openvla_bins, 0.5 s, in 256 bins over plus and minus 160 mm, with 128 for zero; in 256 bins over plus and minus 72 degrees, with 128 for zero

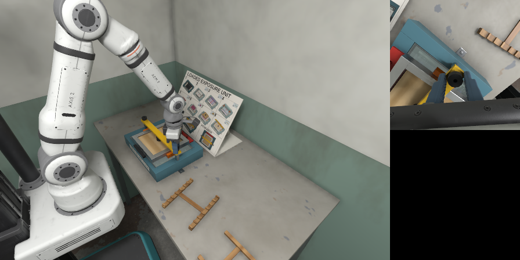R -79 76 911, 1 79 61, -11 60 -79, 31. Base. Camera 735, -1 -79 -61

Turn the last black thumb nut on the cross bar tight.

127 128 128 128 128 127 0 128 128 128
